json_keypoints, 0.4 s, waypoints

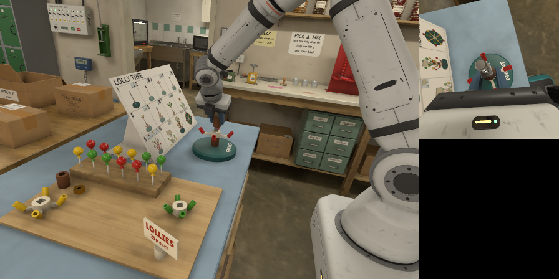R 507 -326 127, -7 -55 -84, -99 12 0, 28. Base. Camera 322 466 421, 23 -88 -42, -95 -29 8
{"arm": {"points": [515.0, -260.6, 227.6, 531.1, -329.1, 127.5, 483.0, -323.1, 127.4]}, "base": [0.0, 0.0, 0.000]}

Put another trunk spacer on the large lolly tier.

{"arm": {"points": [514.6, -260.5, 207.6, 517.2, -327.4, 107.5, 496.9, -324.9, 107.4]}, "base": [0.1, 0.0, 0.000]}
